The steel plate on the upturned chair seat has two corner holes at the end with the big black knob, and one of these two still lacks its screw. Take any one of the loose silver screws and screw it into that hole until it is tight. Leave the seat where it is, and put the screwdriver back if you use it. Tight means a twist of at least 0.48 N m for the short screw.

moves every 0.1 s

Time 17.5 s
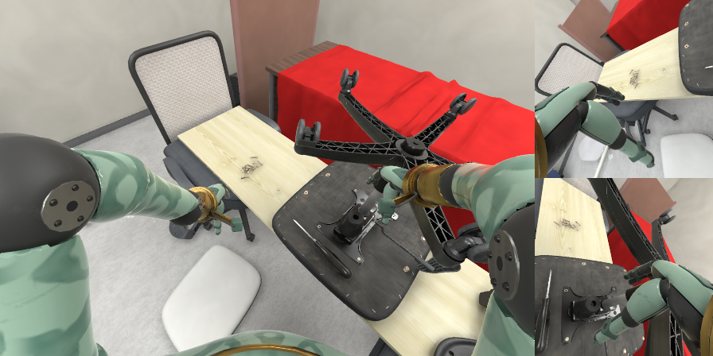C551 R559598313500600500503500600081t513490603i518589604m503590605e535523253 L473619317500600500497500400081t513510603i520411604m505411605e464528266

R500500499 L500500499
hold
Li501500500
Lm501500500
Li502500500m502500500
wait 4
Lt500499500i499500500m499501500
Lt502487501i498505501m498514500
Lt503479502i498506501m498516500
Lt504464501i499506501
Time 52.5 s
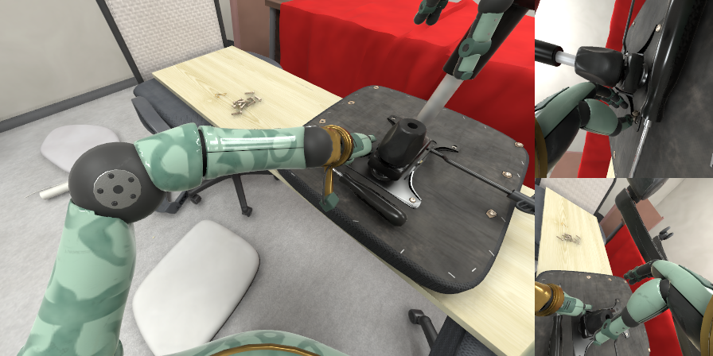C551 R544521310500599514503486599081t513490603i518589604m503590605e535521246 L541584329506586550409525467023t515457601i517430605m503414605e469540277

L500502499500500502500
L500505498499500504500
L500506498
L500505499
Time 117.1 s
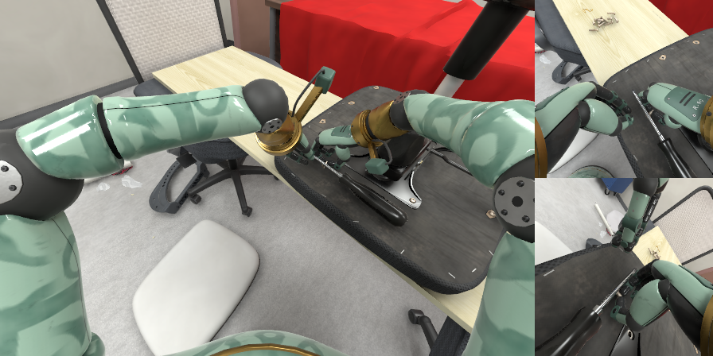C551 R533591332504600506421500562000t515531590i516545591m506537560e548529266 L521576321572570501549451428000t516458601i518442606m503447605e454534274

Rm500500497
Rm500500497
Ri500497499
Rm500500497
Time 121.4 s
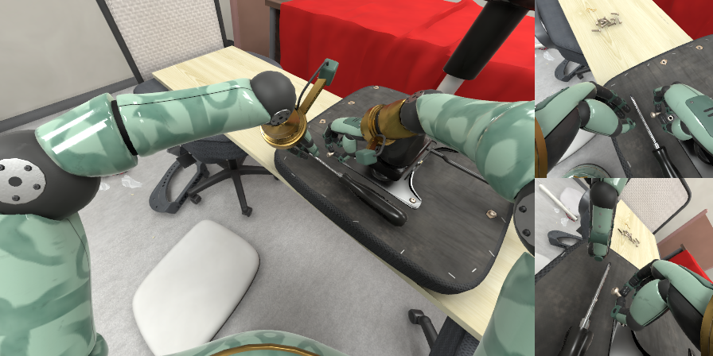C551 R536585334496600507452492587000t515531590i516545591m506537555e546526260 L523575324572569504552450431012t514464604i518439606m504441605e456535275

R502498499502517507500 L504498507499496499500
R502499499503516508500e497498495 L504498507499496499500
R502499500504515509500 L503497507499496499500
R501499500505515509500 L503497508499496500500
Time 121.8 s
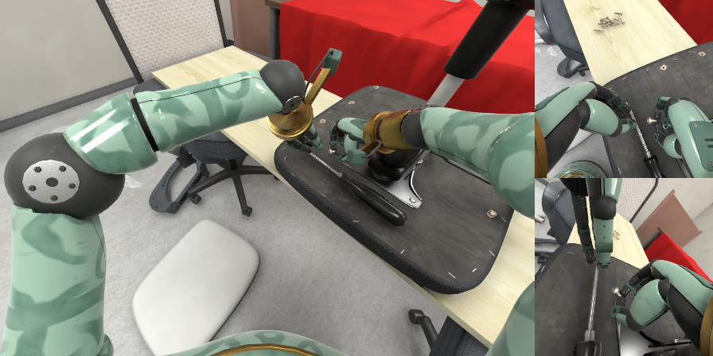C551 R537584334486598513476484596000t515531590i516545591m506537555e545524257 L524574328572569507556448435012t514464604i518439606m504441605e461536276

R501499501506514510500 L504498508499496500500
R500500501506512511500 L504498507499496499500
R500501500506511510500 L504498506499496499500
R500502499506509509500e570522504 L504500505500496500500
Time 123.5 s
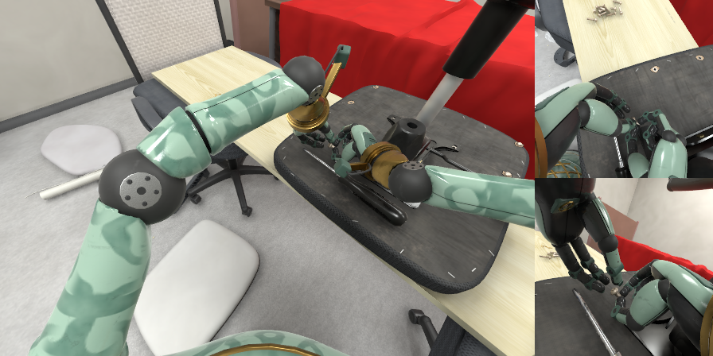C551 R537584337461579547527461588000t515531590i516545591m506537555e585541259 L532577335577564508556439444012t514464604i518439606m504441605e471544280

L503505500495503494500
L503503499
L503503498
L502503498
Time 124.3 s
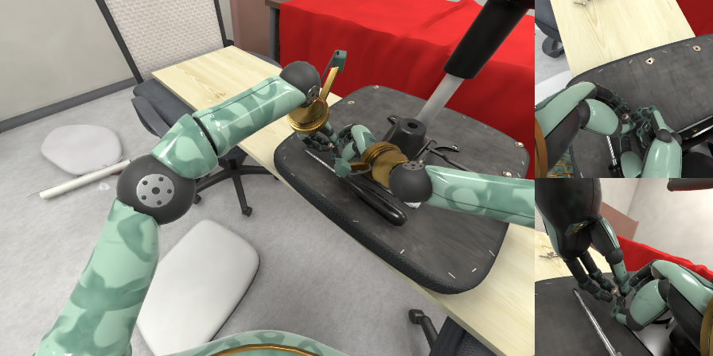C551 R537584337461579547527461588000t515531590i516545591m506537555e585541259 L535579335580560503551434445012t514464604i518439606m504441605e473547281

hold
L498501499500500498500
L497502499500501497500
hold
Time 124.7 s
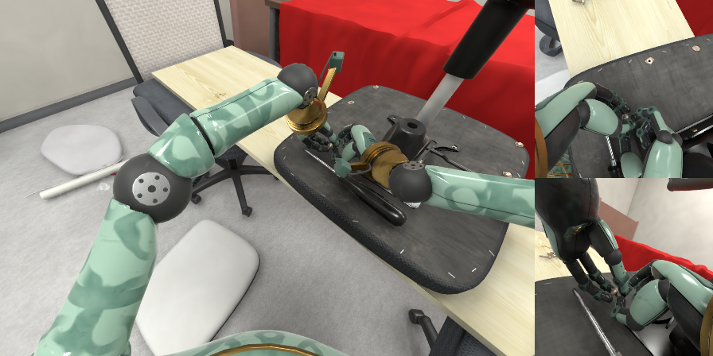C551 R537584337461579547527461588000t515531590i516545591m506537555e585541259 L535579335581558503550433445012t514464604i518439606m504441605e471547281

hold
L499501498
hold
hold
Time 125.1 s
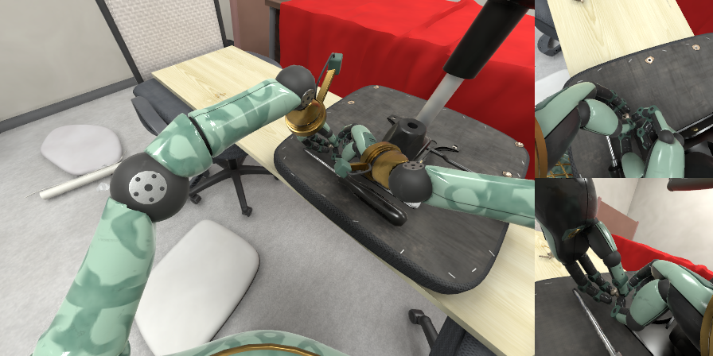C551 R537584337461579547527461588000t515531590i516545591m506537555e585541259 L535579335582558502549433445012t514464604i518439606m504441605e471547281

Li500502500m500502500
hold
hold
Li500502500m500502500
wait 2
Li500502500m500502500
hold
Li500502500m500502500
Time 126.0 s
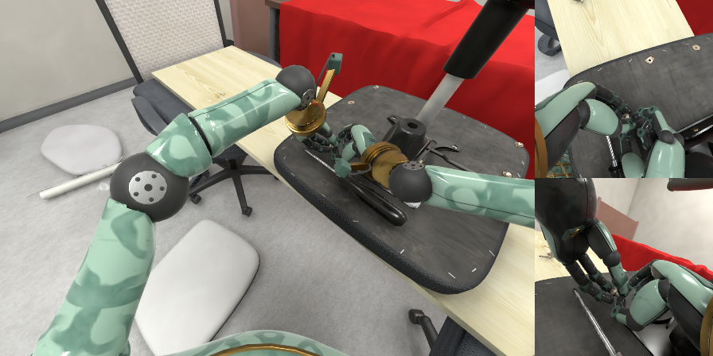C551 R537584337461579547527461588000t515531590i516545591m506537555e585541259 L535579335582558502549433445008t514464604i518443606m504444605e471547281

Li500502500m500502500
Li500502500
Li500502500
Lm500502500
Li500502500
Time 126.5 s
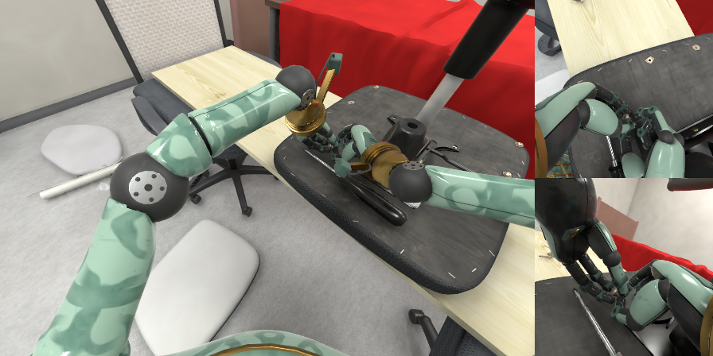C551 R537584337461579547527461588000t515531590i516545591m506537555e585541259 L535579335582558502549433445006t514464604i518445606m504447605e471547281

Li500502500m500502500
Li500502500
Li500503500
Li500503499
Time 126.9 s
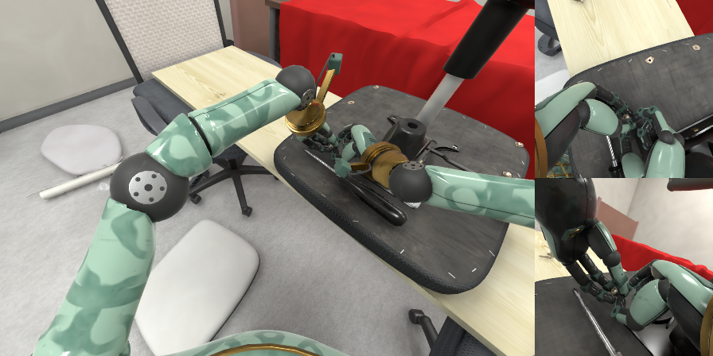C551 R537584337461579547527461588000t515531590i516545591m506537555e585541259 L535580335582558502549433445004t514465604i518447606m504448605e471547282

Li500504499m499501500
Lt499501500
Li499503499
Lt498502500
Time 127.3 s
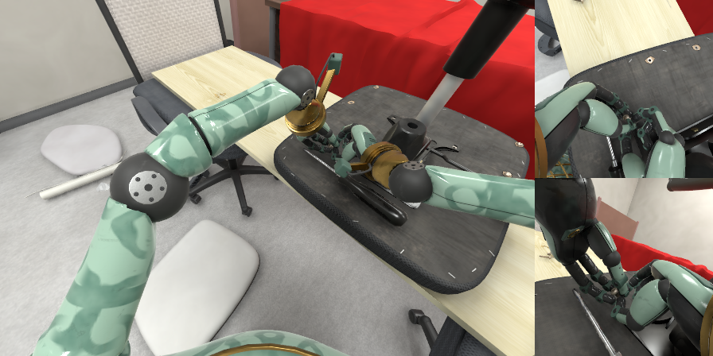C551 R537584337461579547527461588000t515531590i516545591m506537555e585541259 L535580335581558502549433445004t513465604i518448606m503449605e471547282

Lt500500499i500501500
Lt501498499m501500500
hold
hold
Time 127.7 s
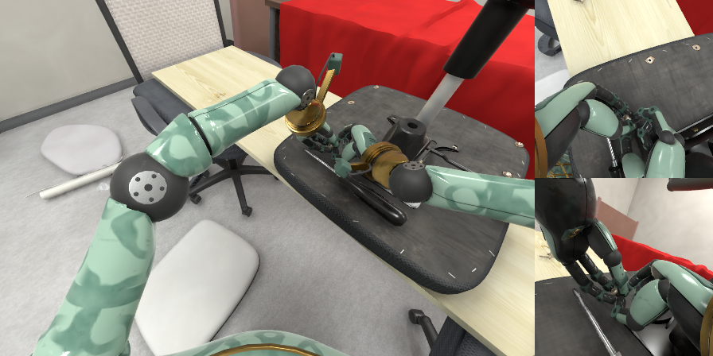C551 R537584337461579547527461588000t515531590i516545591m506537555e585541259 L535580335581558502549433445004t513465603i518448606m504449606e471547281

hold
Rt500501500i500498499 Lt500499500
Rt500499500i500499500 Lm499499499
Rt500498500i500502500 Lt499499500
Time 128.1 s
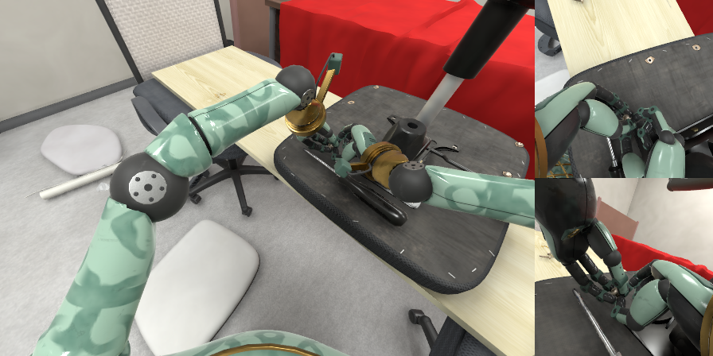C551 R537584337461579547527461588000t515531590i516545591m506537555e585541259 L535579335582558502549433445004t514465604i518448606m504449605e471547281

Rt500497500i500503500 Lm499499500
Rt500496500i499505500 Lt500499500m500500501
Lt501499500
Rt500499500i499504500 Lm501501500
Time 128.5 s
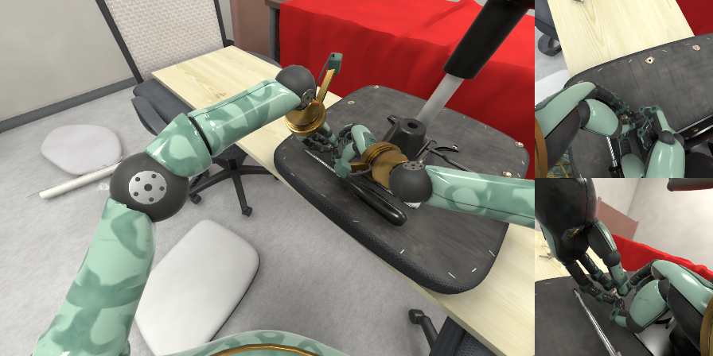C551 R537584337461579547527461588003t514527590i515549591m506537555e585541259 L535579335582558502549433445003t513464604i518448606m503448606e471547281

hold
Ri500501500
hold
hold
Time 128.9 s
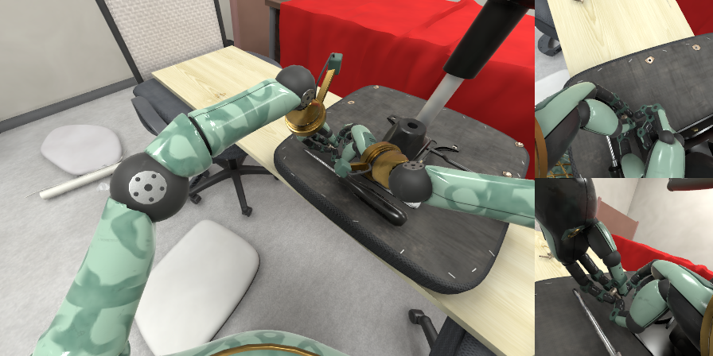C551 R537584337461579547527461588004t514527590i515551591m506537555e585541259 L535579335582558502549433445003t514464604i518449606m504448605e471547281

Ri500499500 L498499498
L497499498
Ri500501500 L496499498
Rm500500504 L495498499
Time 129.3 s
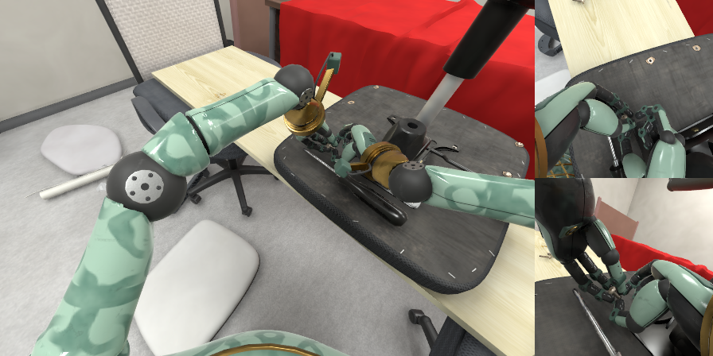C551 R537584337461579547527461588004t514527590i515550591m506537555e585541259 L534579335582558502549433445002t514464604i518449606m504448605e470546281

Ri500502500m500500505 L495498499
Rm500500505 L496498498
Rm500500504
hold
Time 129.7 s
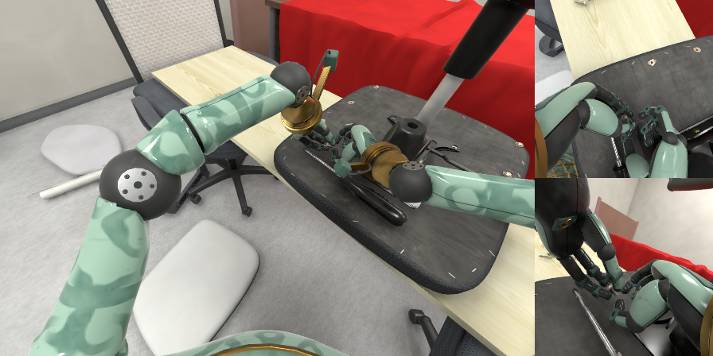C551 R537584337461579547527461588004t514527590i515552591m506537560e585541259 L533578335582558502549433445002t514464604i518449606m504448605e469546281

hold
Rm500500501 Li500501500m500502500
hold
hold
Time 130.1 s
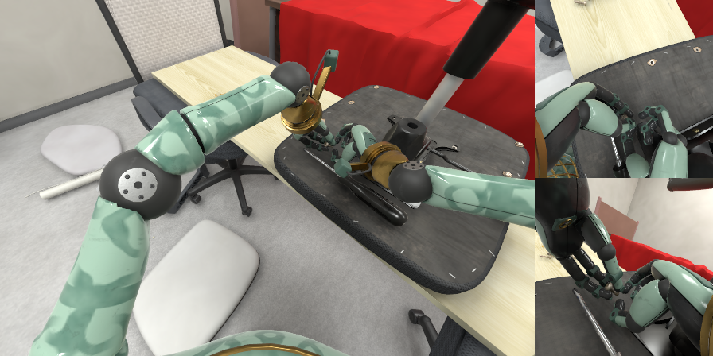C551 R537584337461579547527461588004t514527590i515552591m506536562e585541259 L533578335582558502549433445001t514464604i518450606m504450606e469546281

Lm500502500
Lm500502500
hold
hold
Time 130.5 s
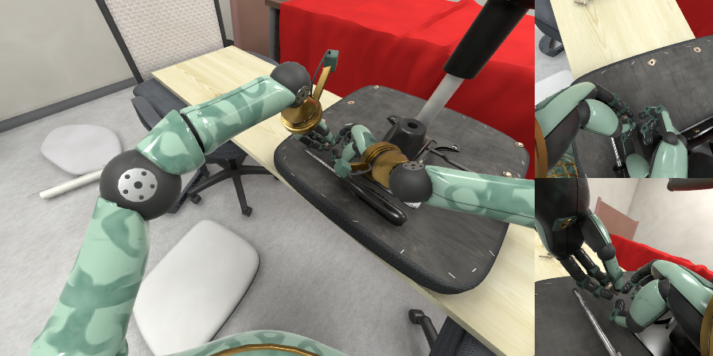C551 R537584337461579547527461588004t514527590i515552591m506536562e585541259 L533578335582558502549433445001t514464604i518450606m504451606e469546281

Lm500502500
Lm500502499
Lm500502499
hold
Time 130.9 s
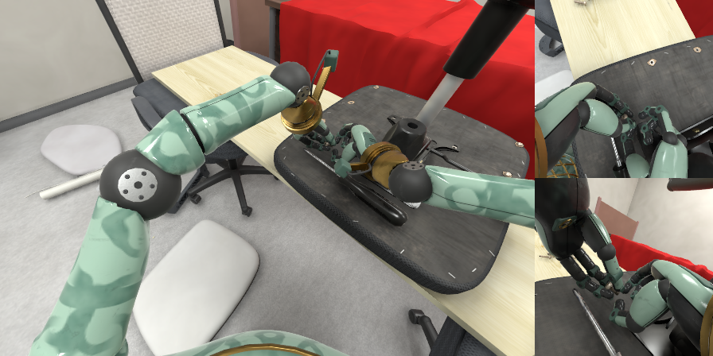C551 R537584337461579547527461588004t514527590i515552591m506536562e585541259 L533578335582558502549433445000t514464604i518450606m504453605e469546281

Lt499500500
Lt499501500m499500500
R501498498500501499500
R503496497499502498500 Lm499499500
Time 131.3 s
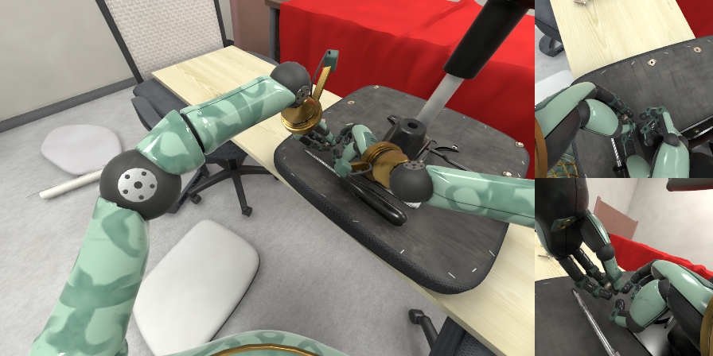C551 R538584337462580547528461588004t514527590i515552591m506536562e585541259 L533578335582558502549433445001t513465604i518450606m503453605e469546281

R502494495498503497500 Lt500499500m500499500
R501494493498505495500 Lt501499500
R501497495499504496500
R500499498
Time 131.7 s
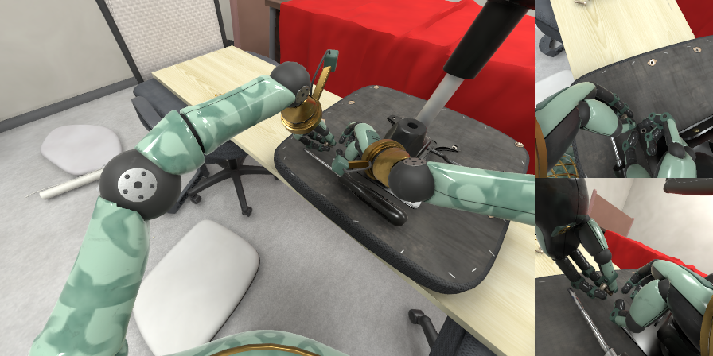C551 R539582335469582547531461587004t514527590i515552591m506536562e582537257 L533578335582558502549433445001t514464604i518450606m503452605e469546281

hold
R500499499500501499500
R500498496499502497500
R500496494498505495500
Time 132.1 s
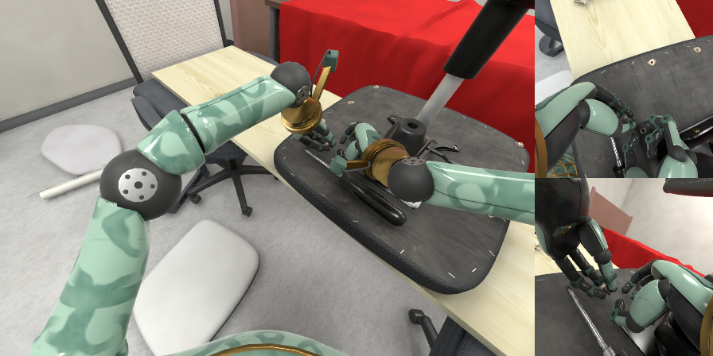C551 R539582335471583547531461587004t514527590i515552591m506536562e581535256 L533578335581558502549433445000t514464604i518450606m503452605e469546281

R500494491496508493500
R501493488495509491500 L499500498501501500500
R503491483494508491500e489489492 L499500499503504502500
R505491478493505494500e502497490 L500499499504507504500
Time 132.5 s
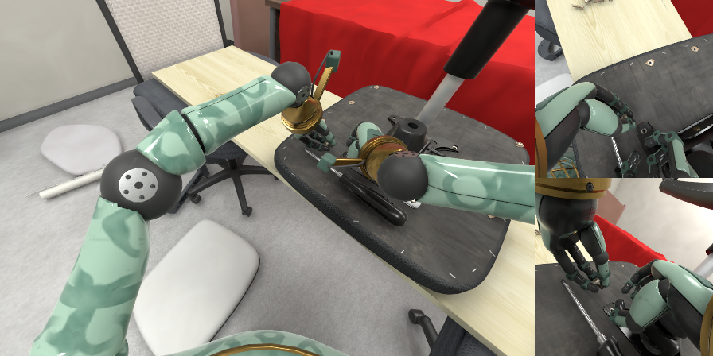C551 R541578328489590543538464585004t514527590i515552591m506536562e575529253 L533578335580560500548435441000t514464604i518450606m503452605e469546281

R505492474493501498500e517505488 L502499499506511505500
R505493472494497502500e527513487 L502499499508513506500
R506493472494496503500e529518488 L502499498509514506500
R506492472493496503500e528521489 L501499499509514506500
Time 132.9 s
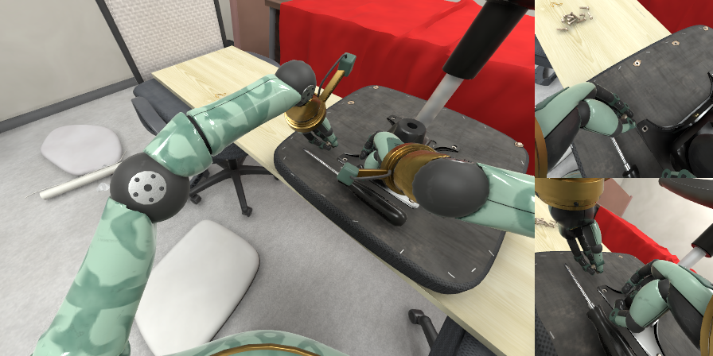C551 R543576318486593535536472589004t514527590i515552591m506536562e584534246 L534578335575566493542446427000t514464604i518450606m503452605e471547281

R505492472493496503500e525523491 L501499499509514506500
R505493472494496503500e522523492 L502499499508514506500
R505493472494496503500e519523493 L502499499508514507500
R505493473494496503500e516521495 L502500498509514507500
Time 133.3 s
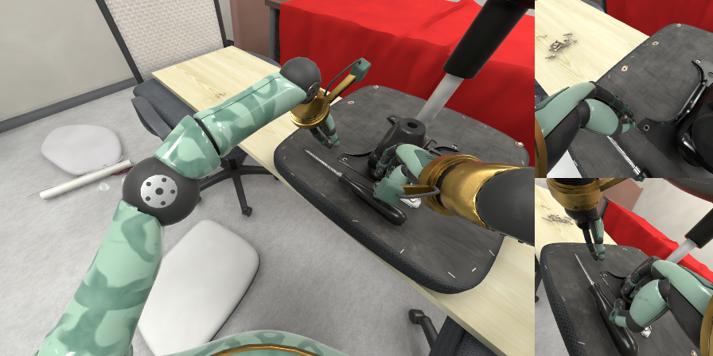C551 R546572305480595525531482593004t514527590i515552591m506536562e594543242 L535578335565575487529459413000t514464604i518450606m503452605e473548281

R505494478494496503500e512518497 L502500498509514506500
R503495483495497502500e508513498 L501499498508514506500
R502497488e505509499 L502499498508514506500
R501498492498499501500e503506500 L502500498509514506500
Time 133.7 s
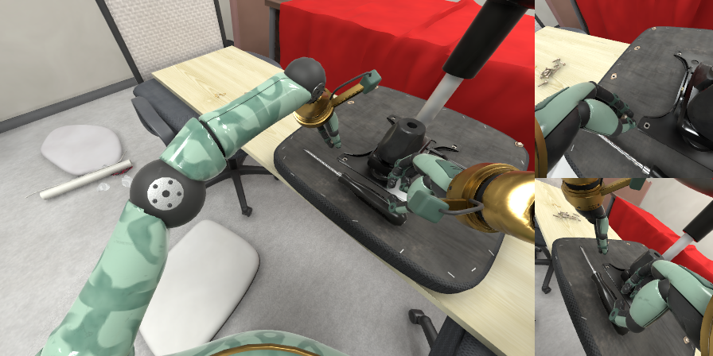C551 R548570297476595518527489596004t514527590i515552591m506536562e598549241 L536578335552584484510475404000t514464604i518450606m503452605e475548281

Re502504501 L502500498509514506500
L502500498508514507500
L502501497508513507500
L502501497509513506500
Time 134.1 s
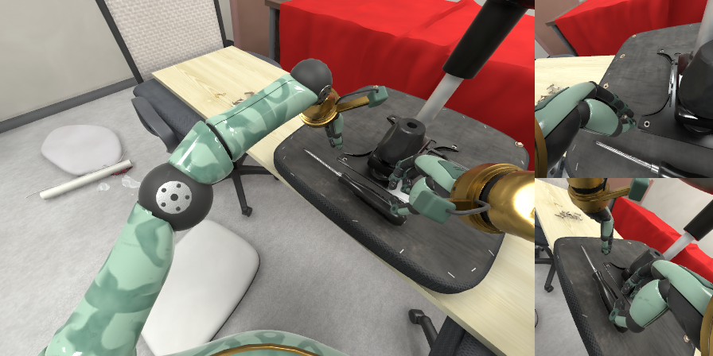C551 R548570296475595516527491596004t514527590i515552591m506536562e598550241 L537578334540591485491488401000t514464604i518450606m503452605e477549281

R499499499 L502501497509514506500
L502501497508514506500
L503502497508514506500
L503502497509514506500
